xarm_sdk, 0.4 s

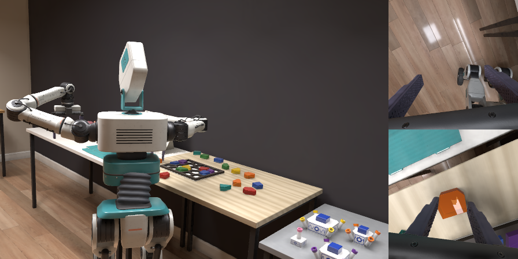R 510 -218 27, 0 0 -100, -2 -100 0, 59. L 320 320 227, 0 0 -100, 24 -97 0, 128. Base. Camera -1645 178 656, 94 -28 -19, -27 -96 5
right.set_servo_cartesian([509.6, -217.7, 26.7, -179.9, -0.1, -1.4])
right.set_gripper_position(391)
left.set_servo_cartesian([319.9, 319.7, 226.9, 179.9, -0.2, 14.0])
left.set_gripper_position(850)
base.move(0.0, 0.0, 0.0)

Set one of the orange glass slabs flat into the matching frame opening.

right.set_servo_cartesian([501.3, -225.1, 67.7, -179.9, -0.2, -1.4])
right.set_gripper_position(342)
left.set_servo_cartesian([319.7, 319.8, 227.0, 179.9, -0.2, 14.0])
